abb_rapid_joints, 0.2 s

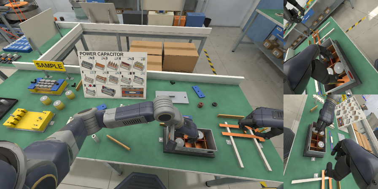R joints 94 61 -61 101 99 -105 -59, 332 -378 208, 0 0 -100, 41 91 0, 13, tips 17 27 106, 17 66 108, 6 44 74, -10 40 66, -22 40 59. L joints 3 50 -74 99 54 -71 -7, 317 -153 111, 1 0 -100, -1 100 0, 51, tips 14 -12 124, 24 -77 125, 7 -78 126, -10 -42 57, -22 -41 52. Torso joints 590. Base. Head 6 50. Camera 109 6 647, 64 7 -77, 11 -99 0
T_ROB_R: MoveAbsJ [94.4,60.7,-61.0,101.1,99.3,-105.3,-59.4], vmax, fine, tool0;
T_ROB_R: g_MoveTo 12.6;
T_ROB_R: Set_thumb [17.3,27.4,106.3];
T_ROB_R: Set_index [17.3,66.4,107.7];
T_ROB_R: Set_middle [6.4,43.5,74.0];
T_ROB_R: Set_ring [-9.7,40.2,66.0];
T_ROB_R: Set_little [-21.5,39.5,59.1];
T_ROB_L: MoveAbsJ [3.5,50.3,-73.5,98.5,54.4,-71.3,-7.1], vmax, fine, tool0;
T_ROB_L: g_MoveTo 50.7;
T_ROB_L: Set_thumb [14.3,-12.2,124.4];
T_ROB_L: Set_index [23.6,-77.4,125.3];
T_ROB_L: Set_middle [6.5,-78.4,125.7];
T_ROB_L: Set_ring [-10.4,-42.4,57.1];
T_ROB_L: Set_little [-22.0,-40.9,51.5];
Set_torso [589.9];
Set_base [0.0,0.0,0.0];
Set_head [6.3,50.1];

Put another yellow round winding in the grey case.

T_ROB_R: g_MoveTo 12.8;
T_ROB_R: Set_thumb [17.8,27.1,106.5];
T_ROB_R: Set_index [17.8,66.1,107.5];
T_ROB_R: Set_middle [6.4,43.7,73.8];
T_ROB_R: Set_ring [-9.8,40.2,65.3];
T_ROB_R: Set_little [-21.4,39.5,59.1];
T_ROB_L: MoveAbsJ [4.3,56.5,-68.7,102.6,60.4,-77.8,-3.9], vmax, fine, tool0;
T_ROB_L: g_MoveTo 62.3;
T_ROB_L: Set_thumb [14.4,-8.5,124.3];
T_ROB_L: Set_index [23.6,-84.5,125.2];
T_ROB_L: Set_middle [6.5,-85.5,125.6];
T_ROB_L: Set_ring [-10.5,-42.4,60.4];
T_ROB_L: Set_little [-20.9,-39.3,56.2];
Set_base [0.1,-0.1,0.0];
